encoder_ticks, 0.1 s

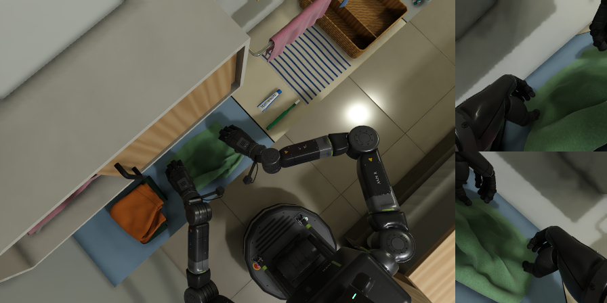R joints 81 37 -88 99 15 -52 75, 643 -97 24, 42 9 -90, 88 19 43, 29, tips 15 25 124, 21 69 125, 4 69 125, -13 70 122, -28 71 109. L joints 55 25 -46 91 13 -55 39, 679 105 24, 43 -8 -90, -88 18 -43, 29, tips 15 -25 124, 21 -70 125, 4 -69 125, -13 -71 121, -27 -72 109. Torso joints 186. Base. Camera 507 26 1179, 9 -8 -99, -67 -74 0
2975,2474,1048,3177,2220,1458,2905,29,15,25,124,21,69,125,4,69,125,-13,70,122,-28,71,109,2677,2328,1522,3082,2196,1424,2492,29,15,-25,124,21,-70,125,4,-69,125,-13,-71,121,-27,-72,109,186,0,0,2048

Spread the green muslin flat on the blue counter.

2961,2487,1051,3221,2205,1428,2916,35,16,18,125,21,69,125,4,69,125,-13,70,122,-27,71,109,2650,2349,1527,3136,2188,1399,2503,39,14,-16,125,21,-70,125,4,-69,125,-13,-71,121,-27,-72,109,185,0,0,2048
